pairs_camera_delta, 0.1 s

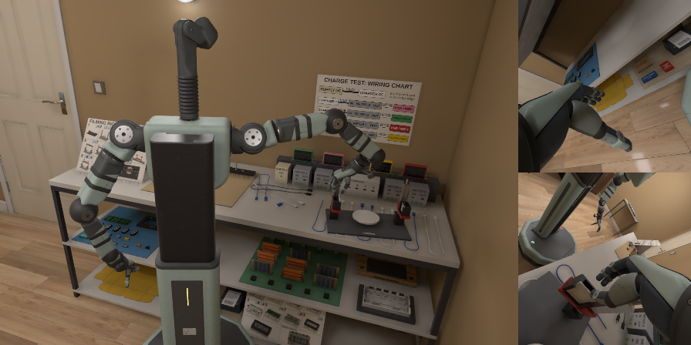R 331 77 1525, -8 88 46, -99 -11 4, 16, tips 13 25 104, 20 54 105, 5 54 105, -8 34 55. L -566 463 1616, -2 91 41, 4 41 -91, 81, tips 13 10 103, 18 -89 104, 3 -90 105, -11 -90 102. Base. Camera 1620, 3 -92 -40

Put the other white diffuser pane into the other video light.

R: position x=-29 y=-28 z=-2 rotation rx=-0.4 ry=+1.0 rz=+0.1 grip=+1 thumb thumb_x=+0 thumb_y=+0 thumb_z=+0 index index_x=+0 index_y=+0 index_z=+0 middle middle_x=+0 middle_y=+0 middle_z=+0 ring ring_x=+0 ring_y=+0 ring_z=+0 | L: position x=+0 y=+0 z=+0 rotation rx=+0.0 ry=+0.0 rz=-0.1 thumb thumb_x=+0 thumb_y=+0 thumb_z=+0 | base forward=+0 left=+0 turn_left=+0.0
